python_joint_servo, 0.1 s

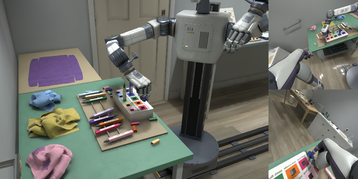R joints 74 40 -71 79 110 -68 -48, 596 -129 917, -5 11 -99, 17 98 10, 4, tips 15 33 124, 16 59 126, 6 44 67, -10 41 59, -21 41 54. L joints -9 125 36 118 132 -61 18, 412 212 1162, -19 -9 -98, -87 47 12, 96, tips 15 12 123, 21 -106 124, 4 -106 125, -13 -107 122, -28 -104 102. Torso joints 637. Base. Camera 1511 245 1456, -81 -38 -45, -42 91 0
right.servo_j([1.298, 0.699, -1.245, 1.381, 1.920, -1.183, -0.836])
right.gripper.move(0.004)
right.move_thumb(0.015, 0.033, 0.124)
right.move_index(0.016, 0.059, 0.126)
right.move_middle(0.006, 0.044, 0.067)
right.move_ring(-0.010, 0.041, 0.059)
right.move_little(-0.021, 0.041, 0.054)
left.servo_j([-0.159, 2.182, 0.621, 2.053, 2.303, -1.068, 0.313])
left.gripper.move(0.096)
left.move_thumb(0.015, 0.012, 0.123)
left.move_index(0.021, -0.106, 0.124)
left.move_middle(0.004, -0.106, 0.125)
left.move_ring(-0.013, -0.107, 0.122)
left.move_little(-0.028, -0.104, 0.102)
torso.move(0.637)
base.move(0.000, 0.000, 0.000)

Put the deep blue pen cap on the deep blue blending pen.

right.servo_j([1.291, 0.754, -1.218, 1.381, 2.006, -1.244, -0.733])
right.gripper.move(0.000)
right.move_thumb(0.016, 0.039, 0.123)
right.move_index(0.017, 0.052, 0.124)
